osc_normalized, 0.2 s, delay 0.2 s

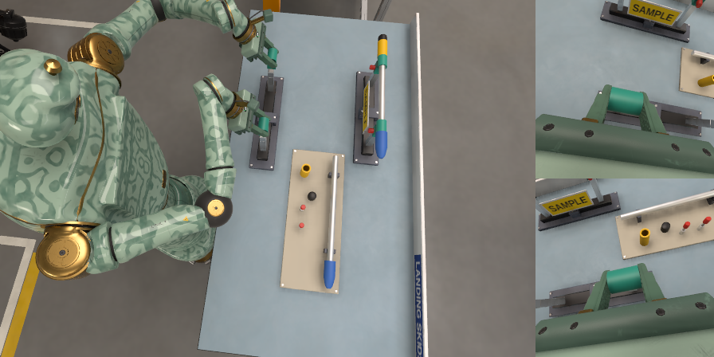R 478 121 1076, 64 -10 -76, -15 -99 0, 40. L 515 360 1074, 62 -9 -78, -15 -99 -1, 40. Base. Camera 470 -287 1933, 1 27 -96, 100 -4 0

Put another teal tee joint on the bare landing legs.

[-0.001, 0.000, -0.029, 0.012, -0.001, 0.000, 0.46, -0.002, -0.006, -0.029, -0.007, -0.006, 0.000, 0.46, 0.000, 0.000, 0.000]
